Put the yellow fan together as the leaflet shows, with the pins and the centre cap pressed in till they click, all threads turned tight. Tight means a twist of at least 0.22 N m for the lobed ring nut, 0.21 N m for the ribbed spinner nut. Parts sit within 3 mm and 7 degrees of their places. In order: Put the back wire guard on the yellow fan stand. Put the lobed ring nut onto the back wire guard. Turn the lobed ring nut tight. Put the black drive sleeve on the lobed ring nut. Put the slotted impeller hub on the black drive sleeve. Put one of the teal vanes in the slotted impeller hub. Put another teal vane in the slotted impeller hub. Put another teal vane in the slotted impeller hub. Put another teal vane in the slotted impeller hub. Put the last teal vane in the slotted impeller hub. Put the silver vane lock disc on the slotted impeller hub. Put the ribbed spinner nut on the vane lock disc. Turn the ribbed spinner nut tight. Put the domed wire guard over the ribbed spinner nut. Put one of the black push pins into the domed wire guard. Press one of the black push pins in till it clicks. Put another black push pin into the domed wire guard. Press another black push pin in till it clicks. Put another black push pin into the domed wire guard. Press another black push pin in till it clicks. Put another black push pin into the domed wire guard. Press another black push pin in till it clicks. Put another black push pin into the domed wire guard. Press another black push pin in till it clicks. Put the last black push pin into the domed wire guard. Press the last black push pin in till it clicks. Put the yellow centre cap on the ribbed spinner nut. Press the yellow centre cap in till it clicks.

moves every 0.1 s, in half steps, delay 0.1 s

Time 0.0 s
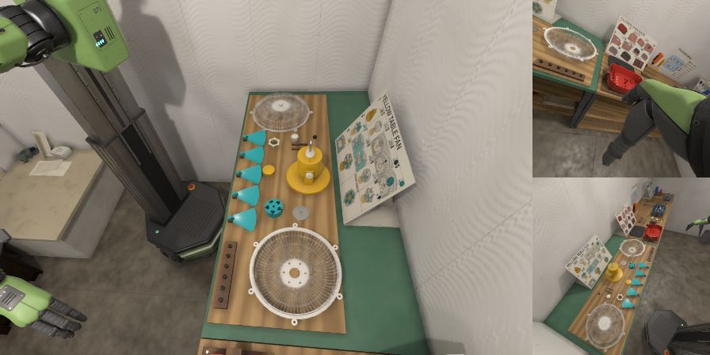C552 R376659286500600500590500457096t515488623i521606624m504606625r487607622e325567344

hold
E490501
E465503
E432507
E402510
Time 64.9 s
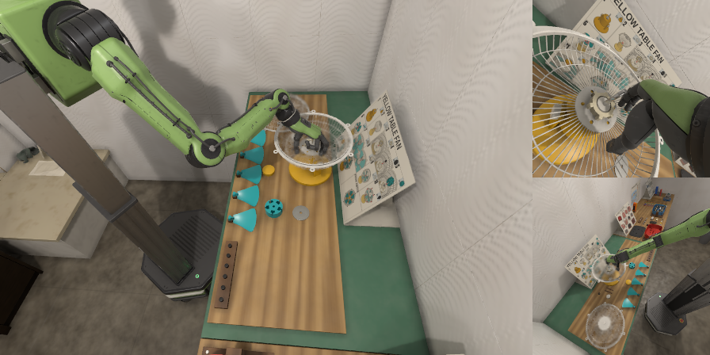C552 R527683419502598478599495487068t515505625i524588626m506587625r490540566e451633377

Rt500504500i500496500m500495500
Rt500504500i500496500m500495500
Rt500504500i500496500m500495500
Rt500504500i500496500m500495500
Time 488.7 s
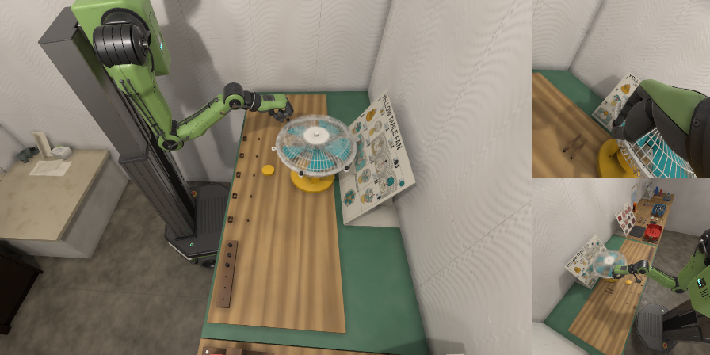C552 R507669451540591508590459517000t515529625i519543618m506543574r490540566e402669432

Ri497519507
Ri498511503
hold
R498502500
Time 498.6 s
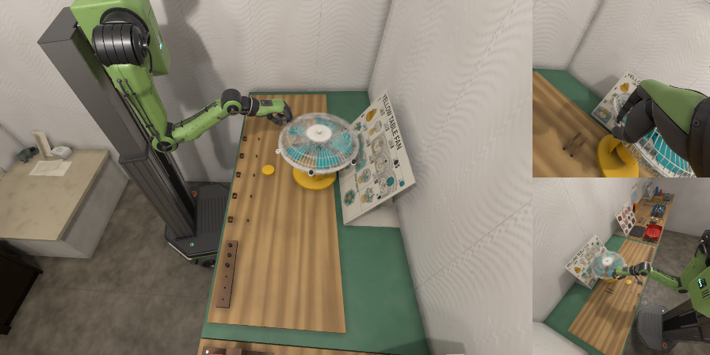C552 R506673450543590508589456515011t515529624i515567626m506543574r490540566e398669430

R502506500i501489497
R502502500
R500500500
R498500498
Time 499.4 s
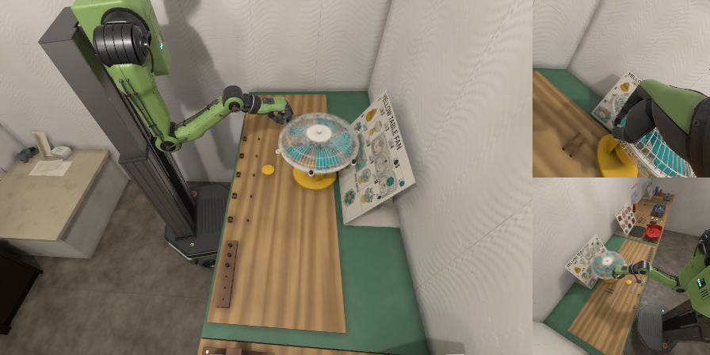C552 R507671450541591507590459516008t515529624i516560625m506543574r490540566e401669430

R498502500i499498499
R496494499i499499499
R496488499i499499499
R493488497i499501500
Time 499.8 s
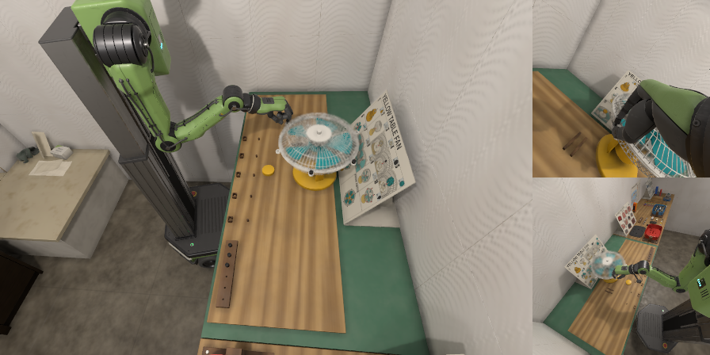C552 R506671450540591507590459516009t515529624i515561625m506543574r490540566e400669431

R491488496i499504501
R489490494i499505501
R491494496
hold
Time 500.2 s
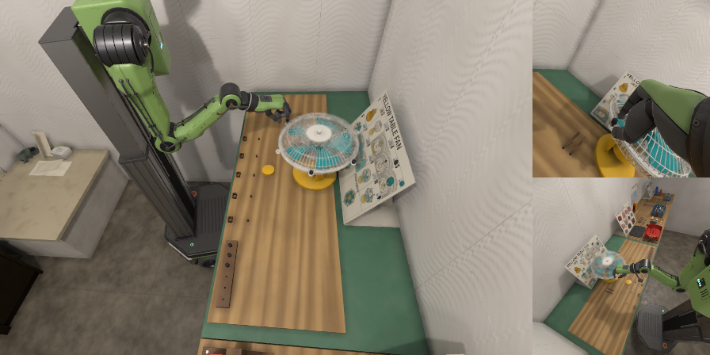C552 R505669449540591507590459516009t515529624i515562625m506543574r490540566e400669430

R498500500
hold
hold
R499506506
R500512510500498500500
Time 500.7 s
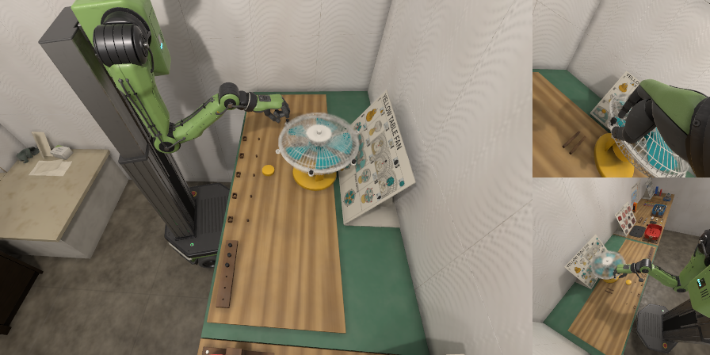C552 R504668449540591507590459516010t515529624i515564625m506543574r490540566e400669430

R500514508
R501512504
R498512498
R497510494
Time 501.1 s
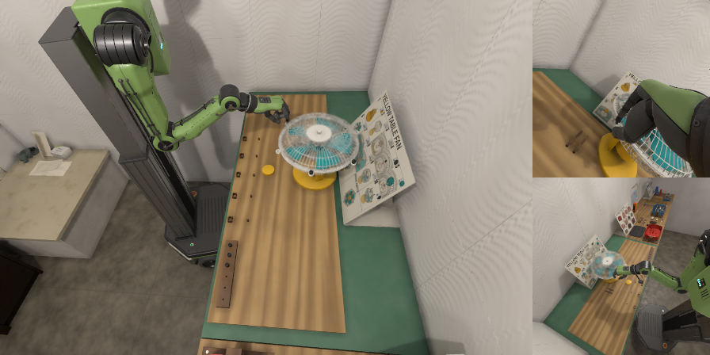C552 R504671450540591507590459516010t515529624i515564625m506543574r490540566e398669431

R495510495
R495512495500502502500
R495516495i501497500
R495516497i501495499
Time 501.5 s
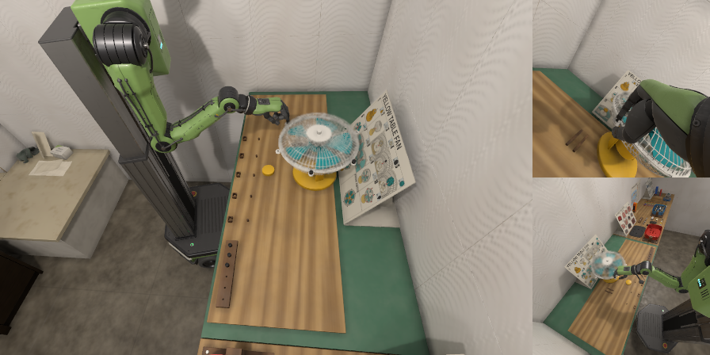C552 R503672449541591507590458515013t515529624i514569626m506543574r490540566e397669430

Ri501493499
Ri501491499
R500514498i501489498
Ri501488498
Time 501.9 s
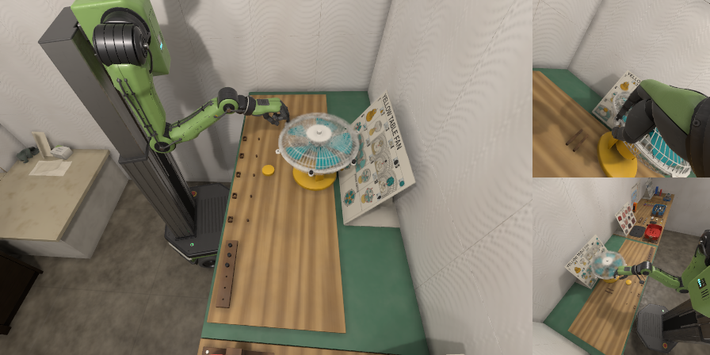C552 R502672449542591508589458515014t515528624i515571626m506543574r490540566e396669430

Ri501488498
R497520496i501487497
R495524497i501486497
R495528497i502485497
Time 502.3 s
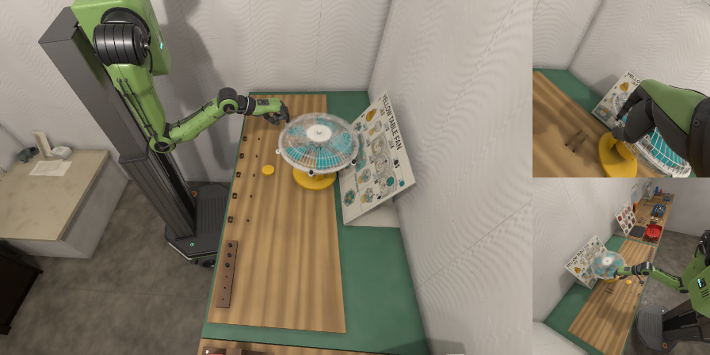C552 R503672449542590508589457515013t515528624i514570626m506543574r490540566e395669430

R495530497i502484496
R495532495i503483496
R495532495i503481496
Ri503479495
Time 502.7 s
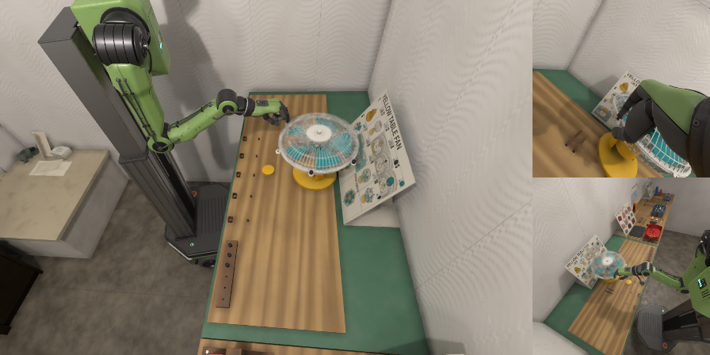C552 R502673449544590508588456515014t515528624i514572626m506543574r490540566e394669430

Ri503478495
Ri503476494
Ri504475494
Ri504474493
